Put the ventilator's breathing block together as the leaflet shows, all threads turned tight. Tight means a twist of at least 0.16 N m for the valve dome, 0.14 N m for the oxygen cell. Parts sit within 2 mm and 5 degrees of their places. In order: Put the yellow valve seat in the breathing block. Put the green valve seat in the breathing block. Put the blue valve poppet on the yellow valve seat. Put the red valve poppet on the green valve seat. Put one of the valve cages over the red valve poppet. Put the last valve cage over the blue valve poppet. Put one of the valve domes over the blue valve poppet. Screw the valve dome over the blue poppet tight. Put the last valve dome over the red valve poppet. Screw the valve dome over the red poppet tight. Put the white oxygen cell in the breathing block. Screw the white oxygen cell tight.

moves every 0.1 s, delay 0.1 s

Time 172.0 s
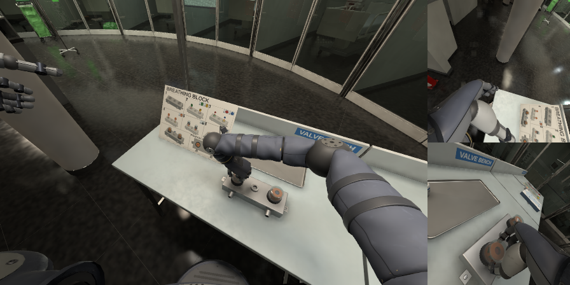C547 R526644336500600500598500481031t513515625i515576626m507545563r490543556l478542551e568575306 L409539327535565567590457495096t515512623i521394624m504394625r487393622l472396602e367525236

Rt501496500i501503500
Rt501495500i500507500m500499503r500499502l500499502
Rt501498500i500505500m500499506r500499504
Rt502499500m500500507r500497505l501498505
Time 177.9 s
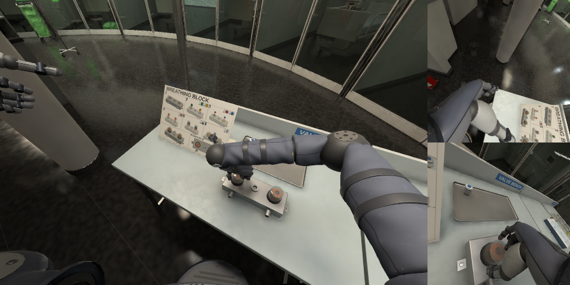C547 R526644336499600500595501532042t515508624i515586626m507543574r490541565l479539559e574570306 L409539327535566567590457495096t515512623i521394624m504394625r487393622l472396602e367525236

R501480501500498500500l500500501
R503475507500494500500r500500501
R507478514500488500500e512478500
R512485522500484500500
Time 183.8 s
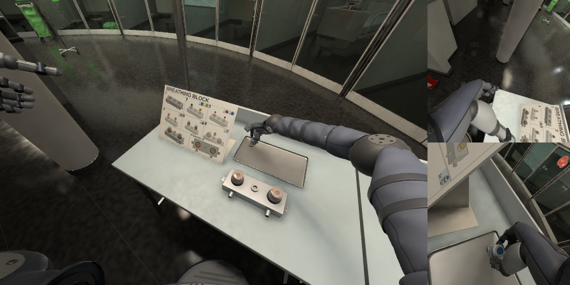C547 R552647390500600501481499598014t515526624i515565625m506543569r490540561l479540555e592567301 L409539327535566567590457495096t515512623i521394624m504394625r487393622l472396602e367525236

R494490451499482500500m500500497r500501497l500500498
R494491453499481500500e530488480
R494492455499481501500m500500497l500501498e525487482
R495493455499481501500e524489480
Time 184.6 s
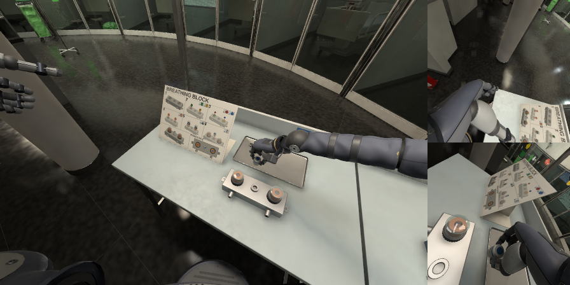C547 R547639350500600501432499573014t515526624i515565625m507544563r490541557l478541551e617557283 L409539327535566567590457495096t515512623i521394624m504394625r487393622l472396602e367526236

R495497457499483500500
R496501466500483500500
R497507480500487500500
R499510491499492500500
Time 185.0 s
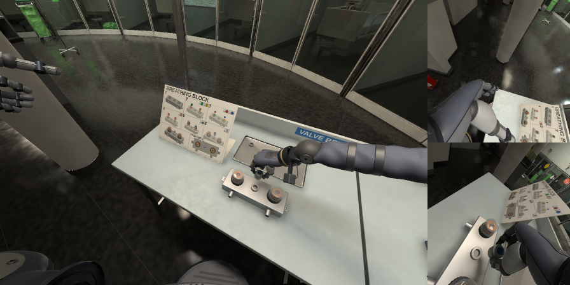C547 R545637332500600501415499553014t515526624i515565625m507544563r490542556l478542551e623555276 L409538327535566567590457495096t515512623i521394624m504394625r487393622l472396602e367525237

R499507497499496500500
hold
hold
R500500500
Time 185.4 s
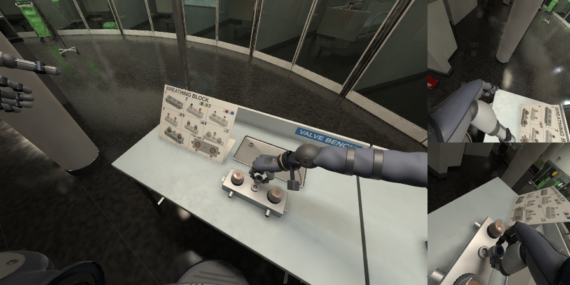C547 R544640329500600500411500546014t515526624i515565625m507544563r490542556l478542551e623556276 L409539327535566567590457495096t515512623i521394624m504394625r487393622l472396602e367525236

hold
hold
hold
R500500499
R499501498
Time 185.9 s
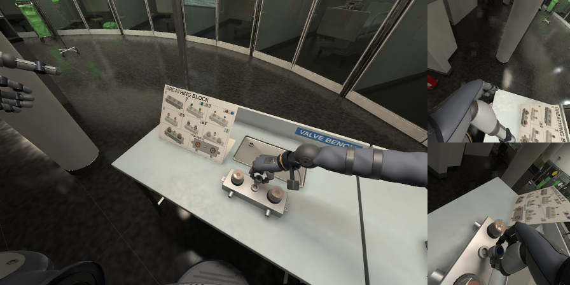C547 R544640329500600500411500546014t515526624i515565625m507544563r490542556l478542551e623556276 L409539327535566567590457495096t515512623i521394624m504394625r487393622l472396602e367525236

R498502497
R497502496
R497502496
R497502496
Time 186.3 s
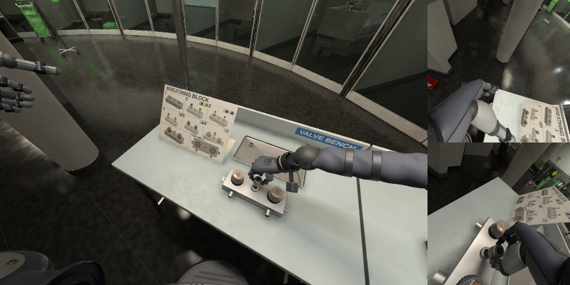C547 R544641328500600500411500546014t515526624i515565625m507544563r490542556l478542551e623557276 L409539327535566567590457495096t515512623i521394624m504394625r487393622l472396602e367525236

R497503497
R498504498
R499504499
R500504499
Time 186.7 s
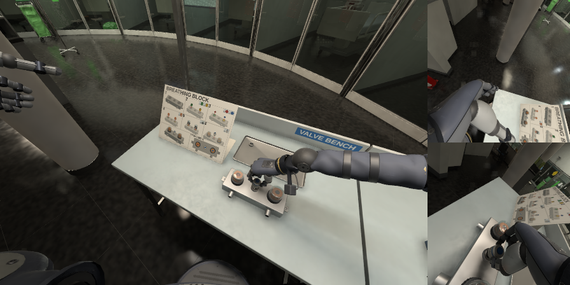C547 R542642327500600500411500546014t515526624i515565625m507544563r490542556l478542551e623558277 L409539327535566567590457495096t515512623i521394624m504394625r487393622l472396602e367525236

R500505500
R501506500
R500500500
hold
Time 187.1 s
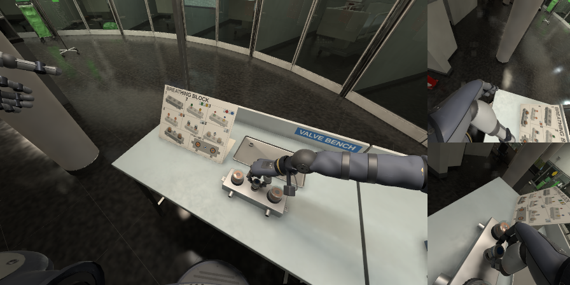C547 R542643327500600501411500546014t515525624i516565625m507544563r490542556l478542551e623558277 L409539327535565567590457495096t515512623i521394624m504394625r487393622l472396602e367525237

hold
R501500500
hold
hold
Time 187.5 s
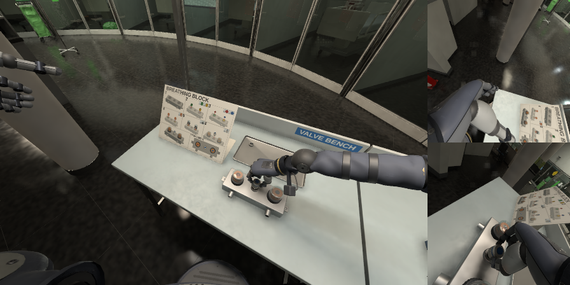C547 R542643327500600500411500546014t515526624i516565625m507544563r490542556l478542551e623558277 L409539327535565567590457495096t515512623i521394624m504394625r487393622l472396602e367525236

R501495500
R501490500
R500491500
hold
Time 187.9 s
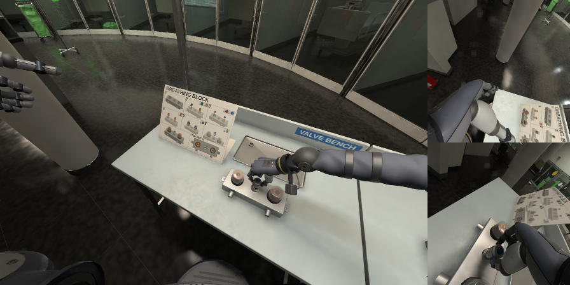C547 R543640326500600500411500546014t515526624i515565625m507544563r490542556l478542551e623557276 L409539327535566567590457495096t515512623i521394624m504394625r487393622l472396602e367525236

hold
hold
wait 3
Rt502515496i502488497m500501500r500501500
hold
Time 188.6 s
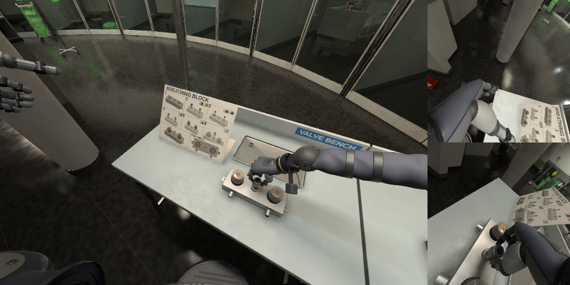C547 R543640326500600500411500546014t515526624i516565625m507545563r490542556l478542551e623557276 L409539327535566567590457495096t515512623i521394624m504394625r487393622l472396602e367525236

hold
R500501500
R500503500
R500505500
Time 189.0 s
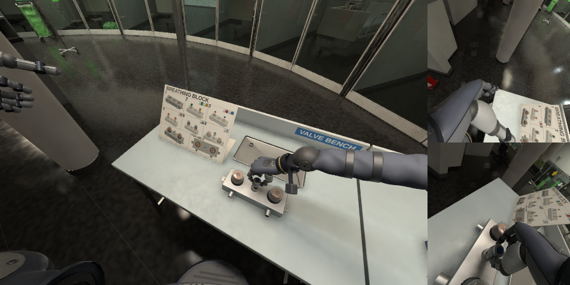C547 R542640327500600500411500546014t516526624i516566625m507545563r490543556l478542551e623557276 L409539327535566567590457495096t515512623i521394624m504394625r487393622l472396602e367525236

R500505500
R500505500
R500505500
R500505500
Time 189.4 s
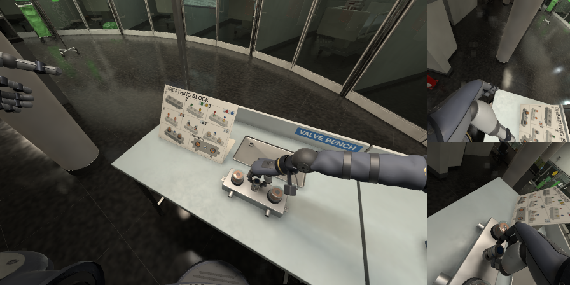C547 R542642327500600500411500546014t516526624i516566625m507545563r490543556l478542551e623558276 L409539327535566567590457495096t515512623i521394624m504394625r487393622l472396602e367525236

R500500500
hold
hold
hold
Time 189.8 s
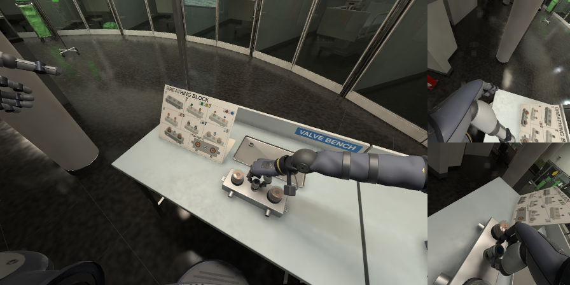C547 R542643327500600500411500546014t516527624i516566625m507545563r490543556l478542551e623558277 L409539327535566567590457495096t515512623i521394624m504394625r487393622l472396602e367525236

hold
hold
R500494500
R500489500
R500491500
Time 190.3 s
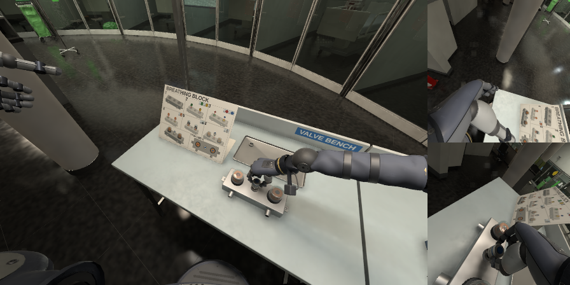C547 R542641327500600500411500546014t516527624i516566625m507545563r490543556l478542551e623558276 L409539327535566567590457495096t515512623i521394624m504394625r487393622l472396602e367525236

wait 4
R500500500
hold
hold
hold
R500501500
R501502500
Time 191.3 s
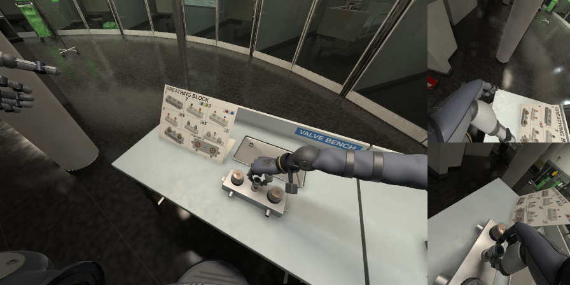C547 R542640327500600500411500546014t516527624i516566625m507545563r490543556l478542551e623557276 L409539327535566567590457495096t515512623i521394624m504394625r487393622l472396602e367525236

R501504500
R501504499
R500504499
R500504500
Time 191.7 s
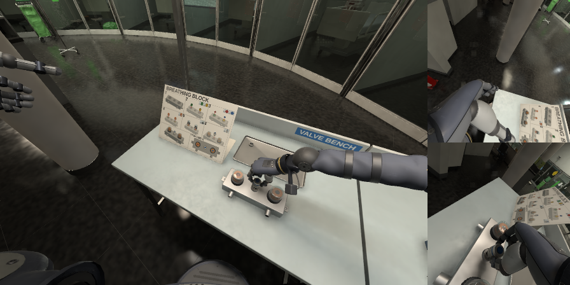C547 R543641326500600500411500546014t516527624i516566625m507545563r490543556l478542551e623558276 L409539327535566567590457495096t515512623i521394624m504394625r487393622l472396602e367525236

R500504500
R500504500
R500504500
R500505500
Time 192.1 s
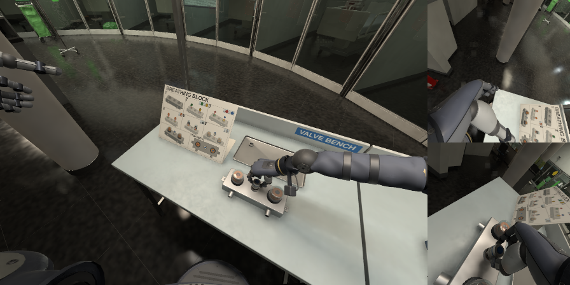C547 R543643326500600500411500546014t516526624i516566625m507545563r490543556l478542551e623559276 L409539327535566567590457495096t515512623i521394624m504394625r487393622l472396602e367525236

R500500500
hold
hold
hold
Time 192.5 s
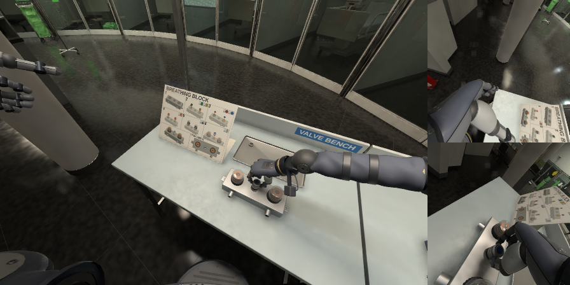C547 R543643326500600500411500546014t516526624i516566625m507545563r490543556l478542551e623559276 L409539327535566567590457495096t515512623i521394624m504394625r487393622l472396602e367525236

hold
hold
hold
R500500500
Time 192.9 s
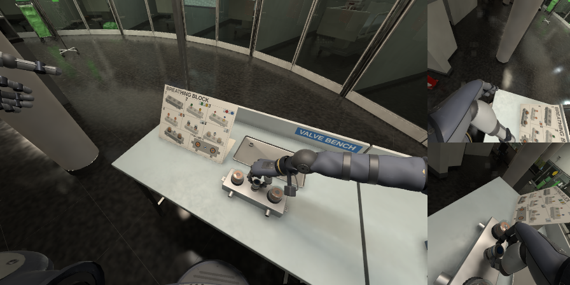C547 R543643326500600500411500546014t516526624i516565625m507545563r490543556l478542551e623559276 L409539327535565567590457495096t515512623i521394624m504394625r487393622l472396602e367525236

R501500499
R501501499
R500502499
R500503500
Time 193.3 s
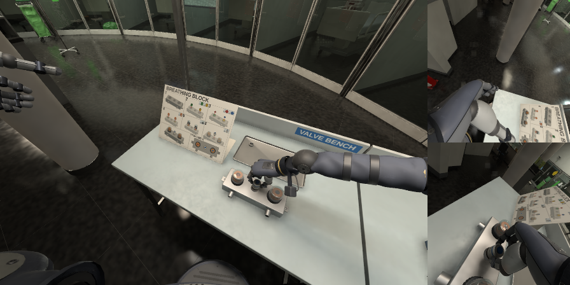C547 R543643326500600500411500546014t516526624i516566625m507545563r490543556l478542551e623559276 L409539327535566567590457495096t515512623i521394624m504394625r487393622l472396602e367525236

R500503500
hold
Rt500513496i501486496
R500501500
hold
R500501500500502500500
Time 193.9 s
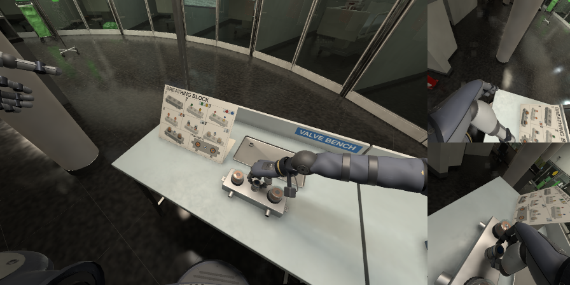C547 R543644326500600500411500546014t516526623i515566625m507545563r490543556l478542551e623560276 L409539327535566567590457495096t515512623i521394624m504394625r487393622l472396602e367525236

R500501500500512500500e504513492
R500501500500521500500e507528484
R500501500500526501500e506533482
R500501501500531500500
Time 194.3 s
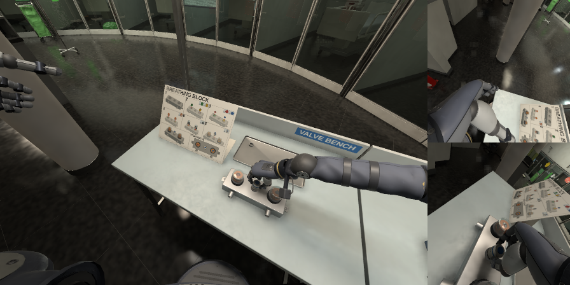C547 R543644326500600500423500564014t515526623i515566625m507545563r490543556l478542551e625568271 L409539327535565567590457495096t515512623i521394624m504394625r487393622l472396602e367525236

R500501501500537500500
R500501502500542500500
R500501502500545500500
R500501502500547500500e478527515
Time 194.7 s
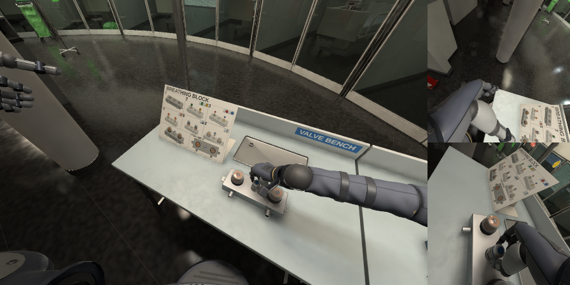C547 R543644326500600499461501592014t514526623i515565625m507545563r490543556l478542551e624577270 L409539327535565567590457495096t515512623i521394624m504394625r487393622l472396602e367525237

R500501502500548500500
R500501502500548499500
R500501502500548499500e463526523
R501501502500546499500
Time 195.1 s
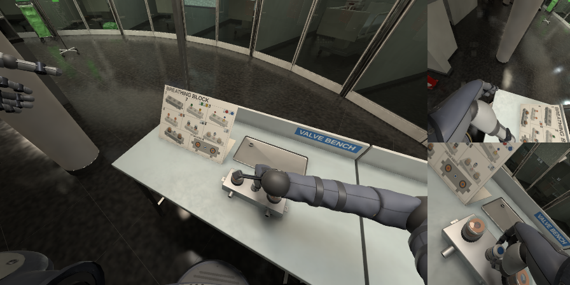C547 R543644327499600499538501592014t514526623i515565625m507545563r490543556l478542551e608592279 L409539327535566567590457495096t515512623i521394624m504394625r487393622l472396602e367525237

R501501501500542499500
R500501501500539500500t504514497i502488497e471500523
R500501501499541500500e476465540
R501501501499544499500e476453542
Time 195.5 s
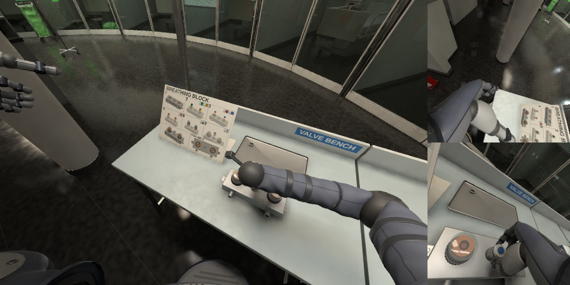C547 R543644327499600500581501559014t514526623i515565625m507545563r490543556l478542551e599596285 L409539327535565567590457495096t515512623i521394624m504394625r487393622l472396602e367525237

R501500501500532499500e482470525
R500500501500513499500
R500500501499503500500
hold
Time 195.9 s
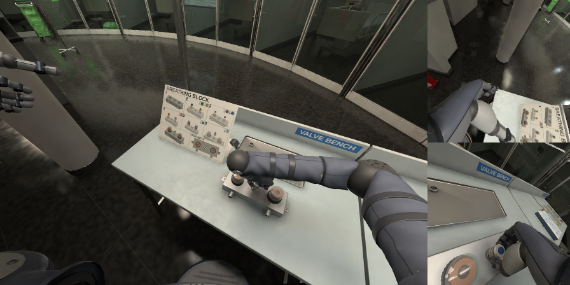C547 R543644327500600501598500519014t514527623i515566625m507545563r490543556l478542551e592583296 L409539327535566567590457495096t515512623i521394624m504394625r487393622l472396602e368525236

Rt503511498i501489497
Rt501505499i501496499
Rt499500500i500501500
Rt500498500i500502500
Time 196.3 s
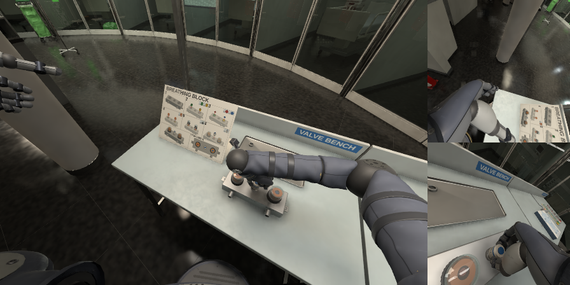C547 R543644327500600500598500519015t514526624i515566626m507545563r490543556l478542551e592583296 L409539327535565567590457495096t515512623i521394624m504394625r487393622l472396602e367525237

R501501500t500497500i500503500
Rt500496500i500504500
Rt500494500i500507500m500499504r500498503l500498503
Rt501495501m500498507r500497504l500499503
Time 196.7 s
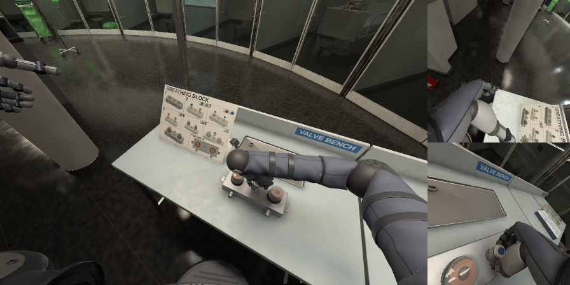C547 R543644327500600500598500519020t514523624i515570626m507545563r490543556l478542551e592583296 L409539327535566567590457495096t515512623i521394624m504394625r487393622l472396602e367525236

Rt501498501i500503500m500498507r500499505l501498506
Rm500499507r500499503l501499503
R500500500500499500500
R499500500500482500500r500500502l500500502e507480504
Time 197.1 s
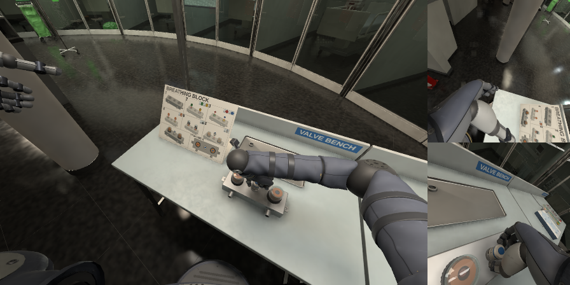C547 R543645327500600500598500519024t515519625i515574626m507543573r490540561l478540556e592583296 L409539327535566567590457495096t515512623i521394624m504394625r487393622l472396602e367525236

R499500500501462500500m500501502r500500502e518468502
R500499499500451500500r500500502
R500499498500449500500r500500502l500500502
R501499499500449500500r500500502
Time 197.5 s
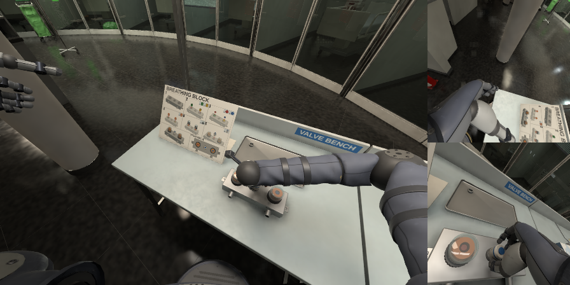C547 R543645327500600500572500569025t515520625i515574626m507544574r490540563l478540558e598574296 L409539327535565567590457495096t515512623i521394624m504394625r487393622l472396602e368525236

R500500499500448500500r500500502
R500500499500448501500e535478474
R500500499500449501500r500500501l501499501
R500499499500449501500e524474478
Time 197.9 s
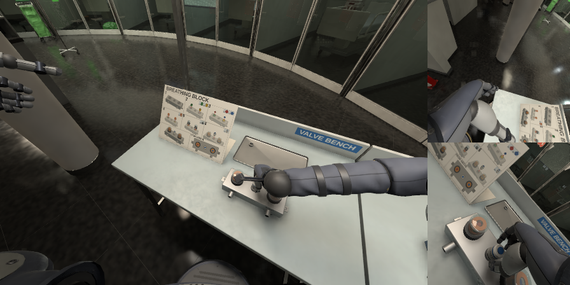C547 R543645327500600499503501600025t515520625i515574626m507544574r490540565l478540559e613565287 L409539327535565567590457495096t515512623i521394624m504394625r487393622l472396602e367525236

R500500500500448501500
R500500500500450501500e500460500
R500500500500452501500
R501499501500462501500e473453521
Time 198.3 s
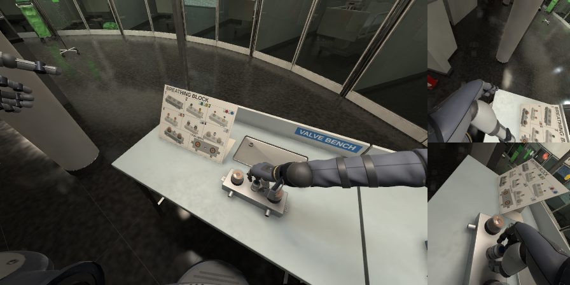C547 R542645325500600500426500567025t515520625i515574626m507544574r490540566l479539560e615545284 L409538327535565567590457495096t515512623i521394624m504394625r487393622l472396602e367525237

R502497504500478501500e480473514
R501498503500490500500e491490506
R501500502501496500500
hold
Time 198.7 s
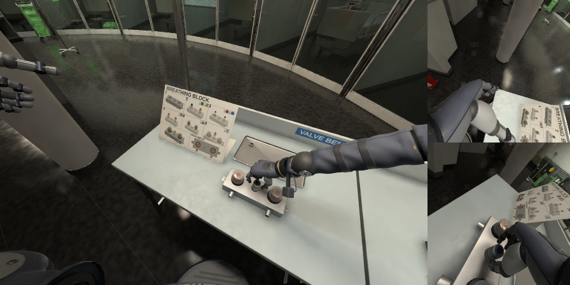C547 R543644326500600500413500550025t515520625i515574626m507544574r490540566l479539560e611538287 L409539327535565567590457495096t515512623i521394624m504394625r487393622l472396602e368525236

R500500500
hold
hold
hold
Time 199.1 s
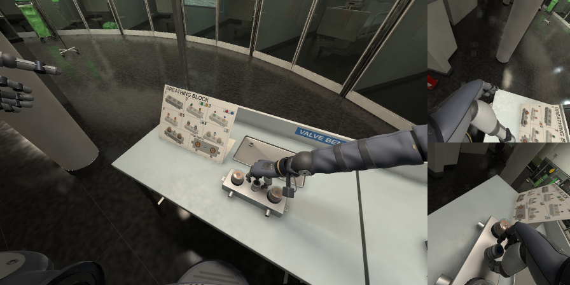C547 R543644326499600500413499550025t515520625i515574626m507544574r490540566l479539560e611538287 L409539327535566567590457495096t515512623i521394624m504394625r487393622l472396602e367525236

hold
hold
hold
Re500501500
Re509510494
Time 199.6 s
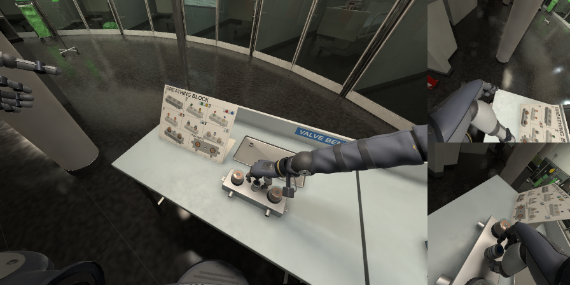C547 R543644327499600500413499550025t515520625i515574626m507544574r490540566l479539560e611539287 L409538327535566567590457495096t515512623i521394624m504394625r487393622l472396602e367525237

Re517522488
Re519528485
Re519530483
Re516530484
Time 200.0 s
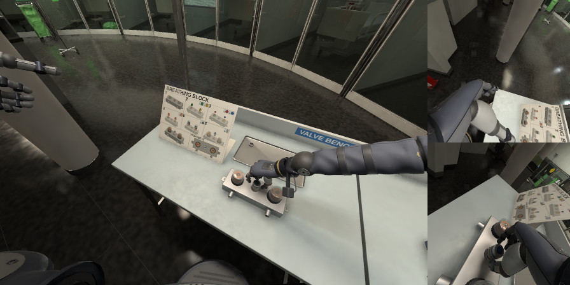C547 R543644326500600500413500550025t515520625i515574626m507544574r490540566l479539560e617546283 L409539327535566567590457495096t515512623i521394624m504394625r487393622l472396602e367525237

Re513529484
Re510530485
Re508527486
Re506527486
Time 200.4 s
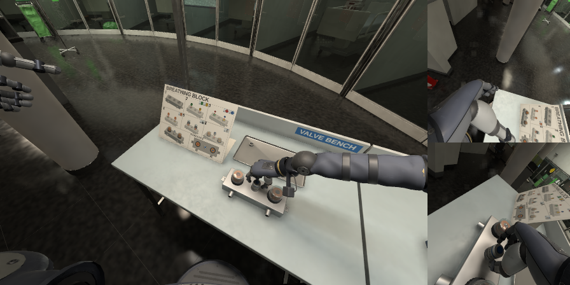C547 R543644326500600500413500550025t515520625i515574626m507544574r490540566l479539560e624562275 L409538327535566567590457495096t515512623i521394624m504394625r487393622l472396602e367525237

Re504527487
Re502528487
Re501528487
Re499527488
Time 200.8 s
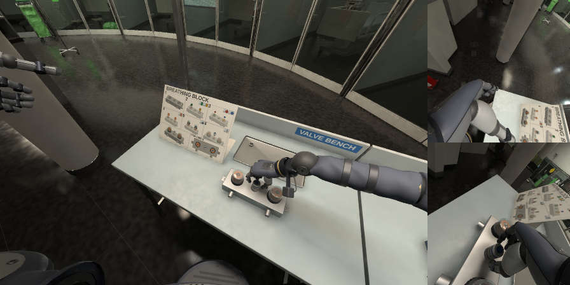C547 R543644327499600500413500550025t515520625i515574626m507544574r490540566l479539560e625571270 L409539327535566567590457495096t515512623i521394624m504394625r487393622l472396602e367525237

Re498526488
Re496526488
Re494527489
Re493527489
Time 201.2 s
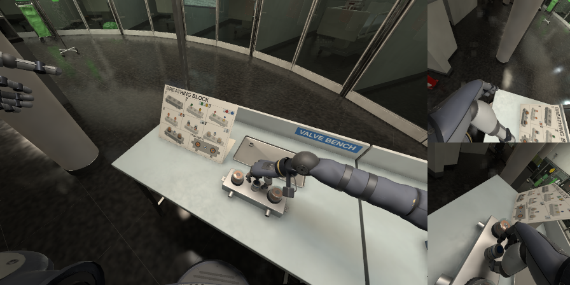C547 R543644326499600500413499550025t515520625i515574626m507544574r490540566l479539560e624583265 L409539327535566567590457495096t515512623i521394624m504394625r487393622l472396602e367525237

Re491528489
Re489528489
Re486529489
Re484529489
